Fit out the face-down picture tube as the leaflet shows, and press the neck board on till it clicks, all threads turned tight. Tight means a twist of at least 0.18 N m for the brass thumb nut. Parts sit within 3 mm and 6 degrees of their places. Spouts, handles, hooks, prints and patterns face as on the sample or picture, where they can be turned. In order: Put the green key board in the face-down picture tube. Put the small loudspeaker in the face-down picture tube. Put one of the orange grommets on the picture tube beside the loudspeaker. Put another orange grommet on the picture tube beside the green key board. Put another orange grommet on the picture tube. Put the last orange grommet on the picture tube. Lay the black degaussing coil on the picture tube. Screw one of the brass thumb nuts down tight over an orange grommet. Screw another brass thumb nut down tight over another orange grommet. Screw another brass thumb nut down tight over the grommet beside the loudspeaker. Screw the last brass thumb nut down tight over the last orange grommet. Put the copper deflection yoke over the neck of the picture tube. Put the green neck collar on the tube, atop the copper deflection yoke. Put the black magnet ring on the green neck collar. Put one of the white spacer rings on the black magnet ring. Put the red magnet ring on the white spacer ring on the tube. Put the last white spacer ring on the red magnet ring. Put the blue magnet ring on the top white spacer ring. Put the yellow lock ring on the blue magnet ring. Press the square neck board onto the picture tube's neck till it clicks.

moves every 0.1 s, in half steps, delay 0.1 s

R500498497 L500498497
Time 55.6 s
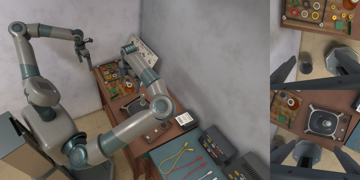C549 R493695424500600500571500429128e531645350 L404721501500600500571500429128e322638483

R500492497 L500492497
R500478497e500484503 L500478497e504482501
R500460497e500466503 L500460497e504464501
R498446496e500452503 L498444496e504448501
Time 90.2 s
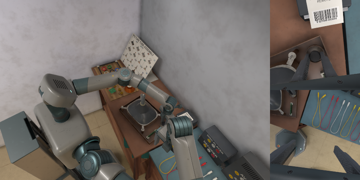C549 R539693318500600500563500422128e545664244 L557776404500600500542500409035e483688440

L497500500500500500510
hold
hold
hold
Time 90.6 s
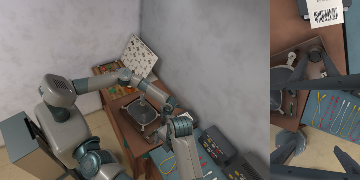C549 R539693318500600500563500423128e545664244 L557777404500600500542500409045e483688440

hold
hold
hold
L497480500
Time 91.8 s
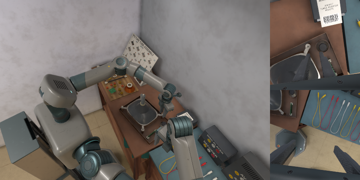C549 R539693318500600500563500423128e545665244 L551753414500600500538500408030e476672452

L421454609500512500500
L419466609500512500500e421478589
L417472611500512500500e414480585
L413480610500512503500e414486578
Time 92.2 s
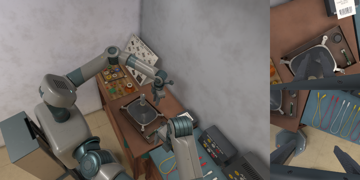C549 R539693318500600500563500423128e545665244 L539744433501600500531500405030e462666470

L411488609500512503500e412496574
L410494607500512503500e407500571
L410498607500514500500e405504567
L405504607500514500500e401508563
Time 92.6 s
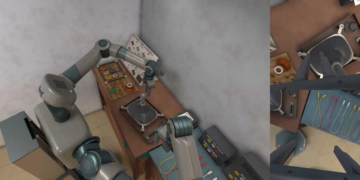C549 R539693318500600500563500422128e545665244 L524742452500600500524500403030e445664484

L404510605500512500500e396512559
L403516603499512502500e399516552
L403520600500512503500
L403528597502512501500
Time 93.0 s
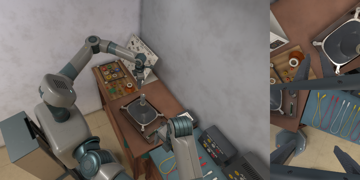C549 R539693318500600500563500423128e545665244 L506744473500600499515499401030e422666497

L402534594502512501500
L403544590500514500500e402532531
L405554587500514500500e409532525
L411570579500512500500
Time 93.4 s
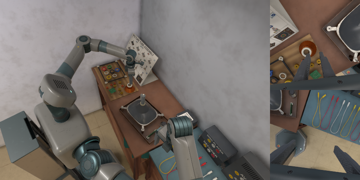C549 R539693318500600500563500422128e545665244 L491749487500600500508500400030e408670502

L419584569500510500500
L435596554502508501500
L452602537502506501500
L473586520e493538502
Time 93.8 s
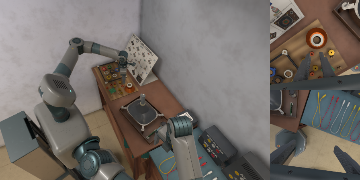C549 R539693318500600500563500422128e545665244 L477763500500600500502500400030e394678505

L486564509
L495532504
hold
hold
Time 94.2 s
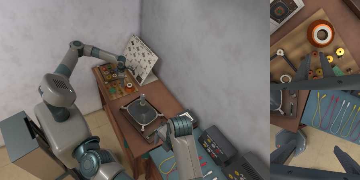C549 R539693318500600500563500423128e545665244 L474776503499600500500500400030e393683505

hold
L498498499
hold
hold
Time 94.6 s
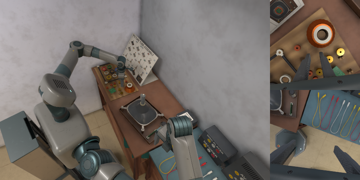C549 R539693318500600500563500423128e545665244 L474777503500600500500500400030e392684505

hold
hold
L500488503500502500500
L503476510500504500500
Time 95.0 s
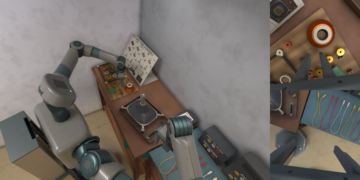C549 R539693318500600500563500423128e545665244 L474777503499600500500500400030e393683505

L514468528500510500500
L526468549498516499500
L539478572498524499500
L545492586500530500500
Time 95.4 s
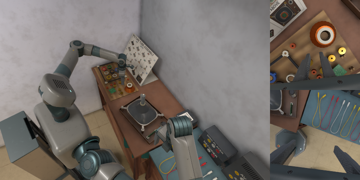C549 R539693318500600500563500422128e545665244 L476772507500600500495500400030e394682505

L545510583501530498500e562512491
L539520572501526498500
L524526548503516500500
L512526527503508500500
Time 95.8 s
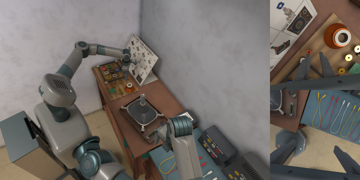C549 R539693318500600500563500423128e545665244 L484773522500600499477499403030e405685503

L503518510
L500508503501502498500
hold
hold
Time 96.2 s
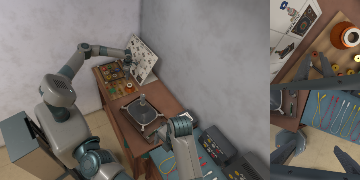C549 R539693318500600500563500423128e545665244 L486777525500600500474500403030e406686503

hold
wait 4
L498508499
L498518499
L498526499
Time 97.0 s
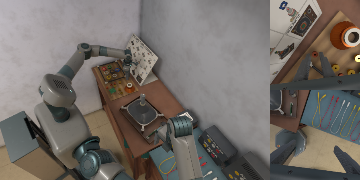C549 R539693318500600500563500422128e545665244 L486777525500600500474500403030e406686503

L498524499
L498516499
hold
hold
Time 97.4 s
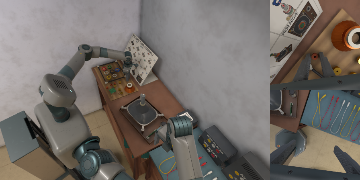C549 R539693318500600500563500423128e545665244 L486781524500600500474500403030e407689503

hold
L498498499500500500485
hold
hold
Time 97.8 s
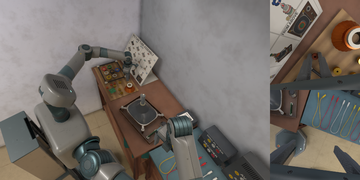C549 R539693318500600500563500423128e545665244 L486781524500600500474500403020e407689503

hold
L497498500500500500492
hold
hold
L498498499
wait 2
L498486499
L500470497
L508446489
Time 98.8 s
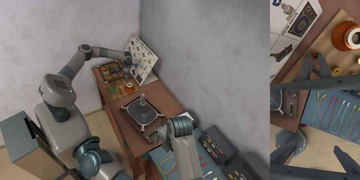C549 R539693318500600500563500423128e545665244 L486781524500600500474500403020e407689503

Re502498504 L522428477e515462496
L542422454
L560424433
L572432417
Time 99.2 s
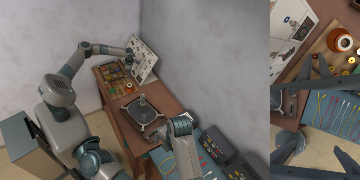C549 R538692318500600500563500423128e545665244 L491769519500600500474500403020e408683503

L578440409e572468477
L580450403
L580454400
L578462396
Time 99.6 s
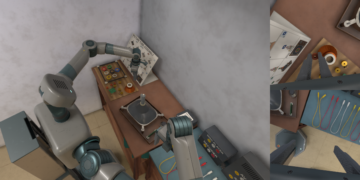C549 R539693318500600500563500423128e545665244 L506758501500600500474500403020e422676498

L578466396e582480461
L577472393
L576476392
L573480389
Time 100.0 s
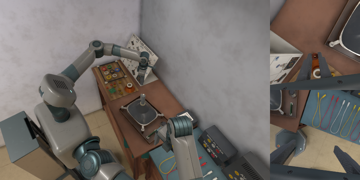C549 R539693318500600500563500423128e545665244 L520753483499600500474500403020e436673491

L571484388e583492445
L569488387
L569492387
L568496386
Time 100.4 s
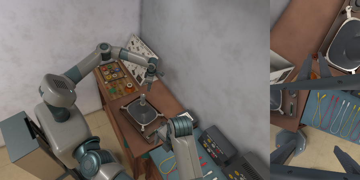C549 R539693318500600500563500423128e545665244 L532751466499600500474500403020e447672484

L566500385e581502425
L563506382
L561510381
L559518381
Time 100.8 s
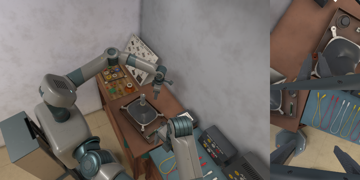C549 R539693318500600500563500423128e545665244 L544751445499600500474500403020e461672471

L555524383
L545532396e562526417
L535538414
L521540446
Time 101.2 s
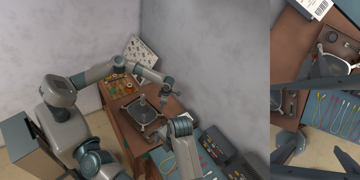C549 R539693318500600500563500423128e545665244 L553756426499600500474500403020e473676457

L508534473
L500520493
hold
L497502500
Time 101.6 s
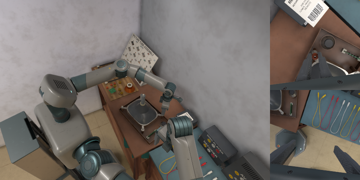C549 R539693318500600500563500423128e546665244 L555762420500600500474500403020e477680451

hold
hold
L497502500
L497508500
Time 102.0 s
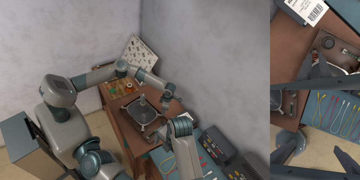C549 R539693318500600500563500423128e545665244 L555762420500600500474500403020e477680451

L497518500
L497522500
L498526499
L498528499
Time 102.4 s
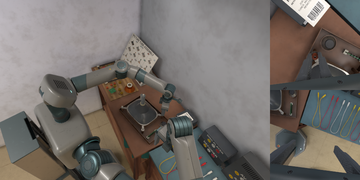C549 R539693318500600500563500423128e545665244 L556766421500600500474500403020e477683451

L498528499
L497522500
L497512500
hold
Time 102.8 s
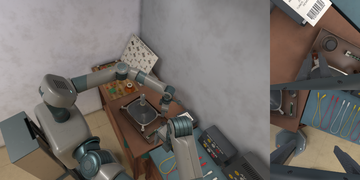C549 R539693318500600500563500423128e545665244 L556769421500600500474500403020e478685451

L497502500
L497500500
L497498500
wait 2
L497498500501500498510
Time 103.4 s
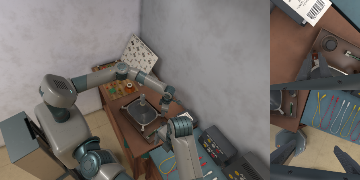C549 R539693318500600500563500422128e545665244 L556769421500600500474500403020e477685451

hold
hold
hold
hold
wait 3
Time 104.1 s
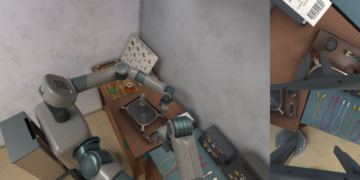C549 R539693318500600500563500423128e545665244 L556769421500600500474500403030e477685451

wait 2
L496482502
L495462504e501474498
L489432512
L478412523
L455406544499498502500
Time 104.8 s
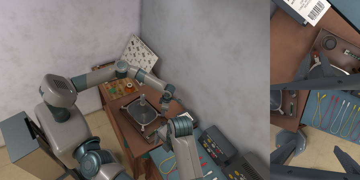C549 R539693318500600500563500423128e545665244 L555764421500600500474500403030e477681452

L435412564499496502500
L416428579499494502500e424448588
L403444583500492500500e417454591
L395460584500492500500e409466592
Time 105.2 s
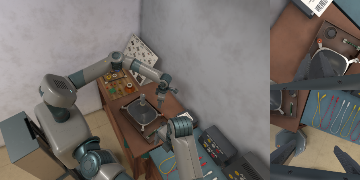C549 R539693318500600500563500423128e545665244 L544748433500600500476500403030e463669468

L389472582499492502500e404476588
L386482582499492502500e399486585
L383492580499492502500e397490578
L383500580499492502500e393498573
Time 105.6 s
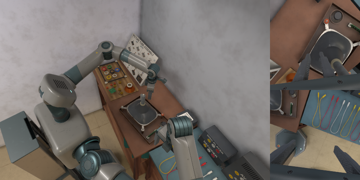C549 R539693318500600500563500422128e545665244 L528743445501600500481500402030e450665480

L383504577499492502500e391500566
L382512574500492503500e387506561
L381516573500492503500e388508553
L380522570500492503500
